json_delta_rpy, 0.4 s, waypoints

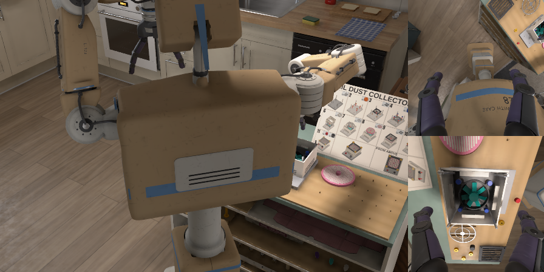R 371 -437 145, 0 0 -100, -69 73 0, 126, tips 0 -88 138, 0 87 139. L 271 70 559, 0 0 -100, 0 -100 0, 126, tips 0 75 146, 0 -74 147. Base. Camera -959 201 1148, 81 -18 -56, -23 -97 -2

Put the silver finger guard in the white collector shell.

{"right": {"position": {"x": 4.2, "y": 2.1, "z": -0.7}, "rotation": {"roll": -0.1, "pitch": 0.2, "yaw": 0.0}, "index": {"index_x": 0.0, "index_y": 0.2, "index_z": -0.1}}, "left": {"position": {"x": 5.8, "y": 2.7, "z": -1.4}, "rotation": {"roll": -0.1, "pitch": 0.2, "yaw": 0.0}}, "base": {"forward": 52.0, "left": 27.2, "turn_left": 0.0}}
